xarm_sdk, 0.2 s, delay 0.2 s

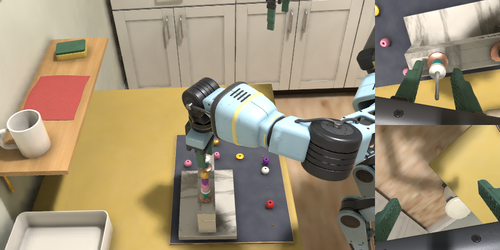R 499 -3 297, 0 0 -100, 0 100 0, 110. L 492 501 150, 1 -1 -100, -8 100 -1, 40. Camera 110 1140 974, 41 -60 -69, -86 -50 -7
right.set_servo_cartesian([498.6, -3.3, 297.0, 180.0, 0.1, 180.0])
right.set_gripper_position(850)
left.set_servo_cartesian([492.3, 501.0, 149.8, -179.4, 0.7, -175.3])
left.set_gripper_position(312)

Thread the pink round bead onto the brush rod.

right.set_servo_cartesian([498.5, -3.3, 297.0, 180.0, 0.1, 180.0])
left.set_servo_cartesian([495.6, 498.6, 198.9, -179.4, 0.7, -174.4])
